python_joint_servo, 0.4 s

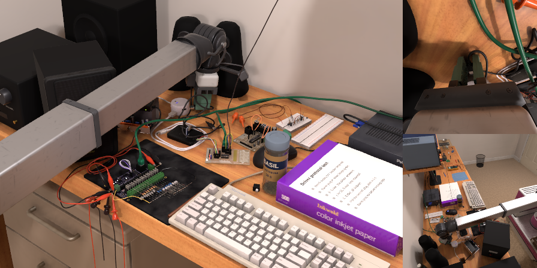R joints 85 92 356 343 3 -96 -134, 52 -1221 770, 5 8 -100, -76 65 2, 15. Camera -924 -2 1661, 53 -66 -53, -78 -63 1
arm.servo_j([1.487, 1.600, 0.356, 0.343, 0.054, -1.677, -2.342])
arm.gripper.move(0.015)

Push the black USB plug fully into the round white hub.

arm.servo_j([1.484, 1.600, 0.354, 0.341, 0.055, -1.677, -2.339])
arm.gripper.move(0.000)
